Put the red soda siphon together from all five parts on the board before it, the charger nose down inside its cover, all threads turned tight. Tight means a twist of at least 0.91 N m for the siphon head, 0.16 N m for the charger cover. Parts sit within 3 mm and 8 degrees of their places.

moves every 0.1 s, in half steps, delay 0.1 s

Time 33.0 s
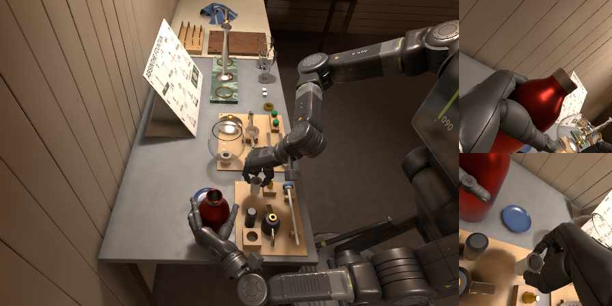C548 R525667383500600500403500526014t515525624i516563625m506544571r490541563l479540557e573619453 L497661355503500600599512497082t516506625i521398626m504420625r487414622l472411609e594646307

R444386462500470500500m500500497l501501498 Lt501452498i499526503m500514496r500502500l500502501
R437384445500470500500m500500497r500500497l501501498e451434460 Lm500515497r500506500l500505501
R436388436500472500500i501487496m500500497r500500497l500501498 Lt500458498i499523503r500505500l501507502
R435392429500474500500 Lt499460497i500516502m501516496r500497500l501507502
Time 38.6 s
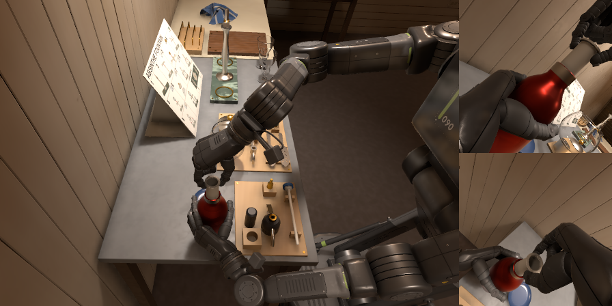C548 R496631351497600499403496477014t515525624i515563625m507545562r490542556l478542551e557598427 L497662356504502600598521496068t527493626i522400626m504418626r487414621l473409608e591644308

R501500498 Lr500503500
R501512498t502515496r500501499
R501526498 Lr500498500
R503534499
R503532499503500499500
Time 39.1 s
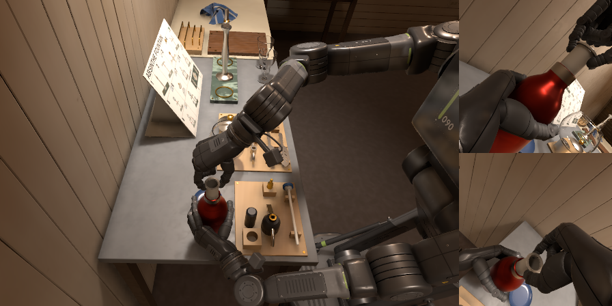C548 R496634351497600499403496477014t515525624i515563625m507545562r490543556l478542551e557599427 L497662356504502600598521496068t527493626i522400626m504418626r487415622l473409608e591644308

R501520498 Lr500502500
Lr500505500
hold
R503498499 Lr500498500
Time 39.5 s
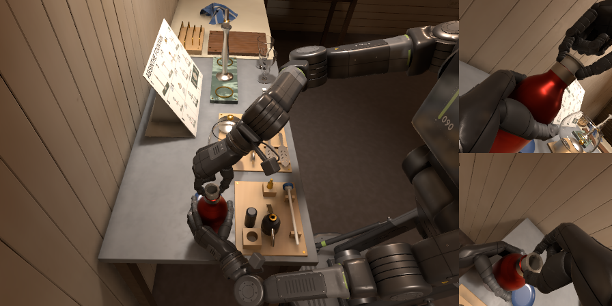C548 R496638351497600500403497477014t516525624i515564625m507545562r490543556l478542551e558601426 L497662356504502600598521496068t527492626i522400626m504418626r487415622l473409608e591644308

hold
hold
Rt501510498i502490497
Rt500503499i500496499 Lr500503500
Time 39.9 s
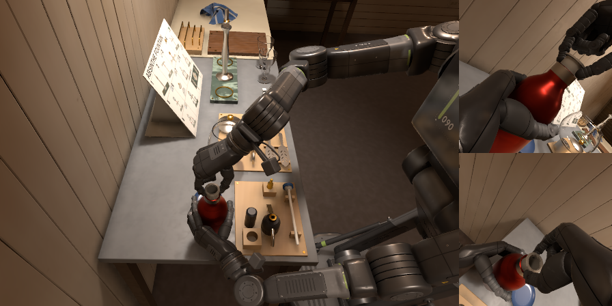C548 R496638351497600500403497477014t516525624i515564625m507545562r490543556l478542551e558601426 L497662356504502600598521496068t527492626i522400626m504418626r487414622l473409608e591644308

Rt500499500i500501500
Rt500499500i500501500 Lr500501500
Rt500499500i500502500 Lr500497500
Rt500498500i500502500
Rt500494500i500507500m500500502r500499501l500499501
Rt500489500i500513500m500499506r500499502l500500503 Lr500504500
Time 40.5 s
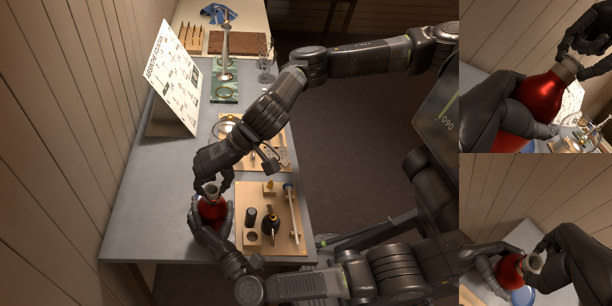C548 R496638351497600500403497477019t515523624i515567626m507545562r490543556l478542551e558601426 L497662356504502600598521496068t527492626i522400626m504418626r487413622l473409608e591644308

Rt500485501i500516500m500498507r500498506l500499504 Lr500506500
Rt500490501m500499507r500499504l501497504 L510524495r500504500
Rt500496500m500500506l501498505 Lr500497500
Rr500498503l501499503
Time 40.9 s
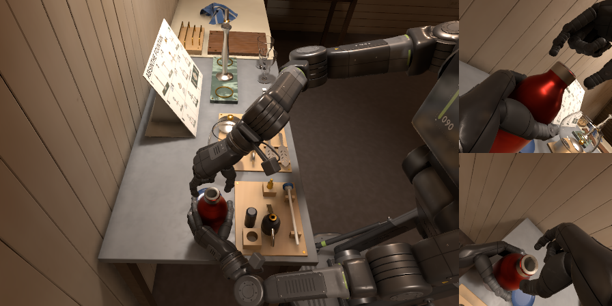C548 R496638351497600500403497477040t515508625i515583626m507543570r490541561l478539556e558601426 L497662356504502600598521496068t527492626i522400626m504418626r487416622l473409608e591644308

Rr500498503
R501500498m500500501r500499503l500500502 Lr500502500
R501502498r500500502 Lr500505500
R503504499 Lr500503500
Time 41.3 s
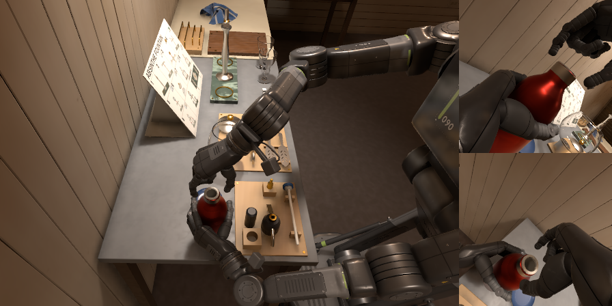C548 R496638351497600500403497477040t515509624i515584626m507543574r490539564l478539559e558601426 L497662356504502600598521496068t527492626i522400626m504418626r487414622l473409608e590643308

R503500499r500501501 Lr500497500
R505486504r500501501
R512472515497500501500r500501501
R525474541496502500500 Lr500504500
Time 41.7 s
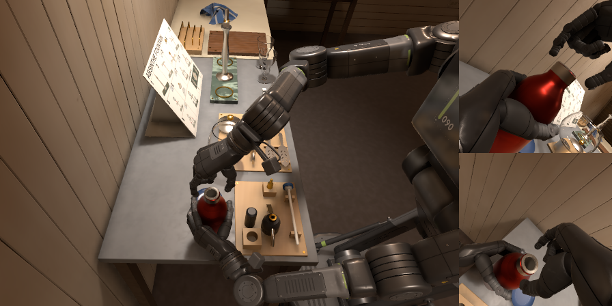C548 R496637352497600500403497477040t515509624i515584626m507543574r490540565l478539560e558601427 L497662356504501600598521496068t527492626i522400626m504418626r487413622l473409608e590643308

R543486569494504498500e516504583 Lr500506500
R560498597492506497500e531510612 Lr500504500
R573502614491506497500e549514631 Lr500497500
R578508623489506496500e566518638
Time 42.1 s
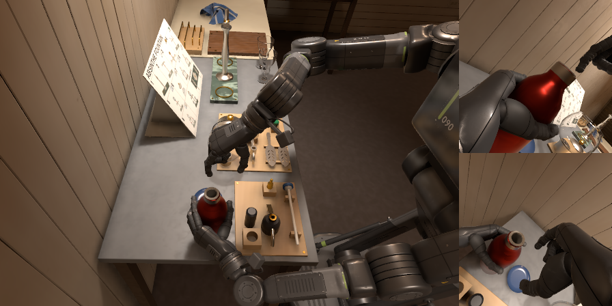C548 R505635366497600495402496480040t515509624i515584626m507543574r490540566l478539560e561602442 L497662356504501600598521496068t527492626i522400626m504418626r487416622l473409608e590644308

R583516622487506495500e582516635
R587530616486508497500e597514630 Lr500502500
R593542607484510496500 Lr500504500l499503501
R597562589482512496500
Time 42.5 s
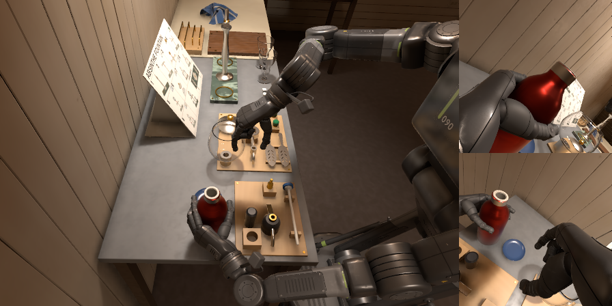C548 R522639390498599486401496485040t515509624i515584626m507543574r490540566l478539560e577605469 L497662356504502600598521496068t527492626i522400626m504418626r487414622l473409608e590644308

R597578566479512494500 Lr500498500
R597598532479512494500 L512526492
R592608500479512494500
R581606466481512495500 Lr500501500
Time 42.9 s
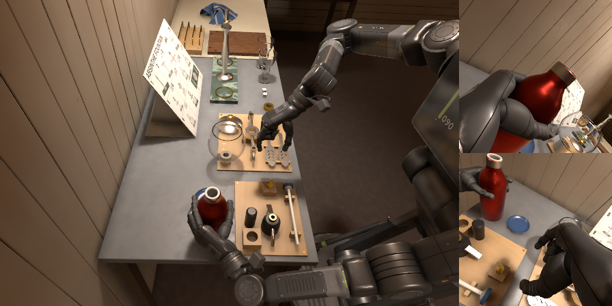C548 R541656401499596472400498494040t515509624i515584626m507543574r490540566l478539560e599608486 L497662356504502600598521496068t527492626i522400626m504418626r487414622l473408608e590644308

R566594448485510494500e524560481 L509526493r500503500
R550574446491506497500e510556474
R532550459 Lr500498500
R515526476498502499500
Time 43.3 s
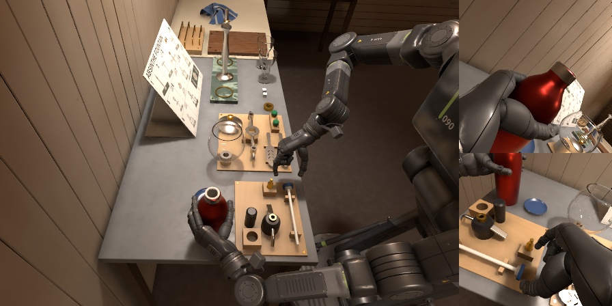C548 R554673392500593463400500500040t515509624i515584626m507543574r490540566l478539560e606619484 L497662356504501600598521496068t528492626i522400626m504418626r487416622l473408608e590643308

hold
R499500497 Lr500502500
Lr500505500
hold
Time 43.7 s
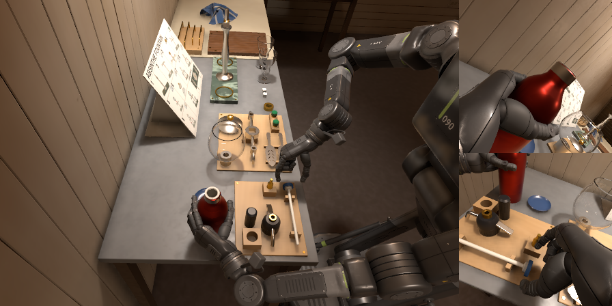C548 R555675390500593462400500500040t515509624i515584626m507543574r490540566l478539560e606622482 L497662356504502600598521496068t528492626i522400626m504418626r487414622l473408608e590643308

Lr500497500
hold
R497500497
Lr500503500
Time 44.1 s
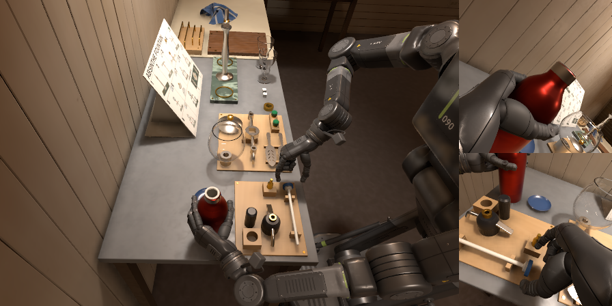C548 R555675390500593462400500500040t515509624i515584626m507543574r490540566l478539560e606622482 L497662356504502600598521496068t528492626i522400626m504418626r487413622l473408608e590643308

Lr500506500
hold
Lr500497500
hold
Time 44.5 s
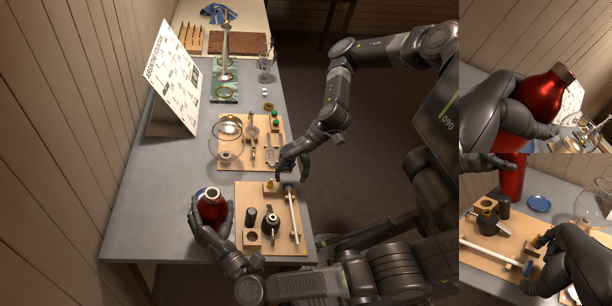C548 R555676390500593462400500500040t515509624i515584626m507543574r490540566l478539560e606622482 L497662356504502600598521496068t528492626i522400626m504418626r487416622l473408608e590643308

R498508499t500505500i500496500
R498524499 Lr500502500
R499538497i500496500 Lr500506500
R497542497t500504500i500495500 Lr500504500
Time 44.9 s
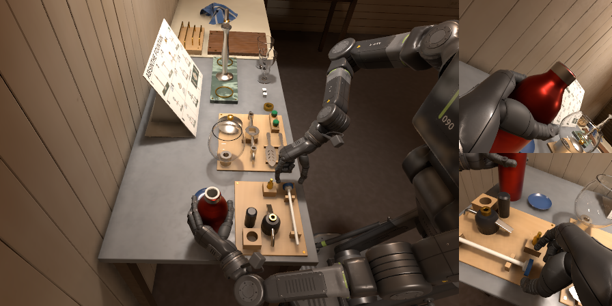C548 R555679390500593462400500500034t515513624i515581626m507543574r490540566l478539560e607623482 L497662356504502600598521496068t528492626i522400626m504418626r487414622l473408608e590643308

R496534499i500495500 Lr500497500
Rt500503500i500495500
Rt500504500i500494500
Rt500504500i500494500 Lr500503500
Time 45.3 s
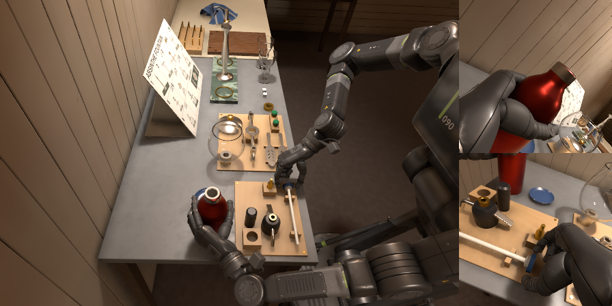C548 R554684390500593462400500500028t515517624i515575626m507543574r490540566l478539560e608626481 L497662356504502600598521496068t528492626i522400626m504418626r487413622l473408608e590643308

Rt500504500i500494500 Lr500506499
Rt500504500i500494500 Lr500504500
Rt500504500i500494500 Lr500497500
Rt500504500i500494500
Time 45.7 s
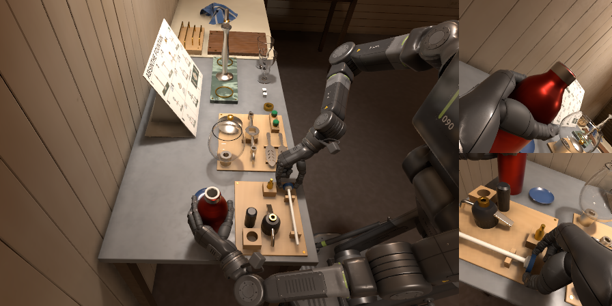C548 R554684390500593462400500500020t515521624i515568626m507543574r490540566l478539560e608626481 L497662356504502600598521496068t528492626i522400626m504418626r487416622l473408608e590643308

Ri501496499
Rt500509498i501491497m500500498r500500498l501500498 Lr500502500
R498488495502498501500t501514497i502486496m500500497r500500497 Lr500505500
R495466492504496501500t501515497i502486496m500500497l501501497
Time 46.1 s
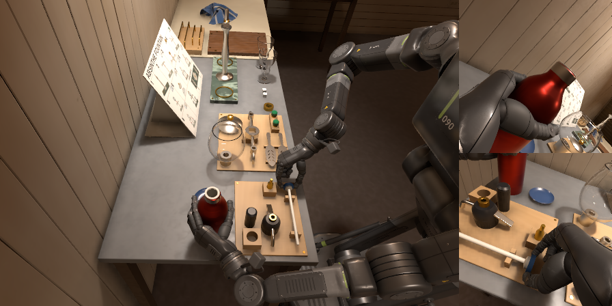C548 R554684390500593462400500500018t515522624i515566625m507543573r490540565l479539559e608626481 L497662356504502600598521496068t528492626i522400626m504418626r487414622l473408608e590643308

R480442478510492508500t501516497i502485496m500500497r500500497 Lr500497500
R461424456522486515500m500500497r500500497l501500497e434498465
R443410436533478521500m500500497l500500498
R431398427538476525500m500500497r500500497l500500498 Lr500503500
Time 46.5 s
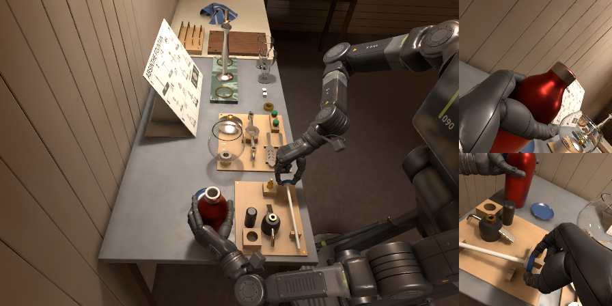C548 R549672385496596472400493493017t514523624i515565625m507544569r490540561l479540556e602625478 L497662356504502600598521496068t527492626i522400626m504418626r487413622l473408608e590643308

R426390430540474525500t503516496m500500497l500500498 L509526493r500506500
R423386433539474527500e391456415
R420384438537474527500m500500497r500501498l500501498e400438420 Lr500497500
R422386441536476524500e411430422 L511526493
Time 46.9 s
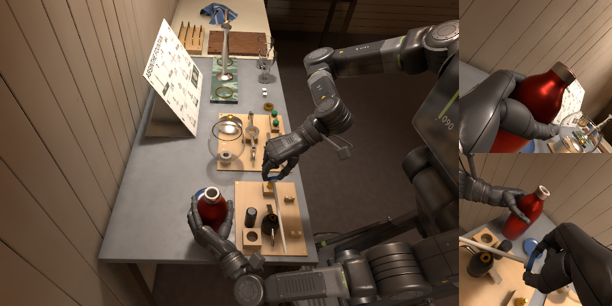C548 R534651373481598496406481472017t515523624i515565626m507544566r490540559l479540553e580621461 L497662356504502600598521496068t528492626i522400626m504418626r487416622l473408608e590643308

R423384444536476524500e425424425
R424384446537476527500t501515497m500501499r500501499l500501499e435416427 Lr500502500
R423382448539474527500 Lr500505500
R425384449541472528500
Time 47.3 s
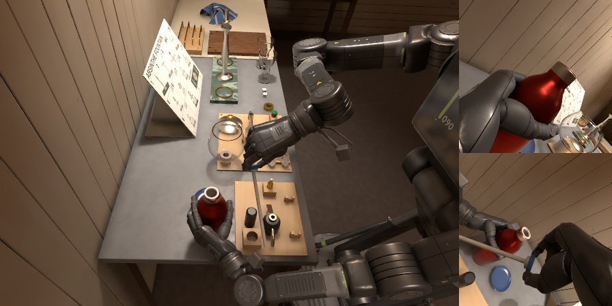C548 R518628363464592516416476451017t515523624i515565625m507544563r490541557l478541552e564606446 L497663356504502600598521496068t528492626i522400626m504418626r487414622l473408608e590643308

R427382449542470531500m500501499r499501499l500500499 Lr500497500
R430382453547468534500
R439388458553464537500e485406460
R455400466558462539500 Lr500503500
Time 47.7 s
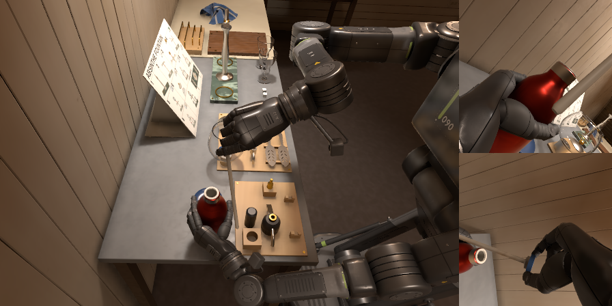C548 R502604354441574532434479428018t515523625i515565625m507545562r490542556l478542551e557588434 L497663356504502600598521496068t528492626i522400626m504418626r487413622l473408608e590643308

R475426476556462540500 L513526494r500506500
R496456488553464537500
R508478496539472527500 Lr500497500
R508490501520486514500
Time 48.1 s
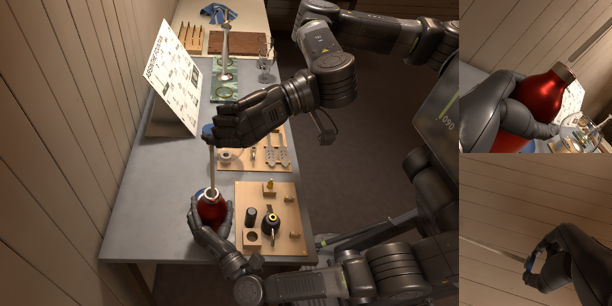C548 R497589350417543537458497409018t515523625i515565625m507545562r490542556l478542551e556574431 L497663356504502600598521496068t528492626i522400626m504418626r487417622l473408608e590643308

R504498500
Lt491463496r500502500
Lr500506499
Lr500504500
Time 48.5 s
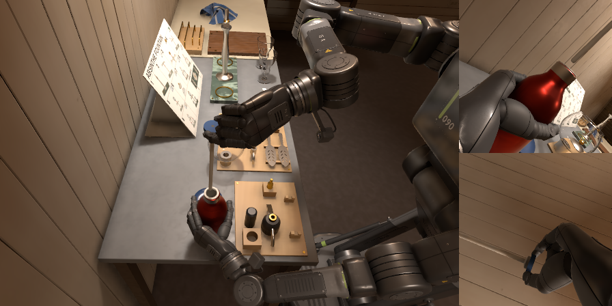C548 R498589350415538536461500408018t515523625i515565625m507545562r490542556l478542551e556573432 L497663356504502600598521496068t528492626i522400626m504418626r487415622l473408608e590643308

Lr500497500
hold
R503498499
Lr500502500
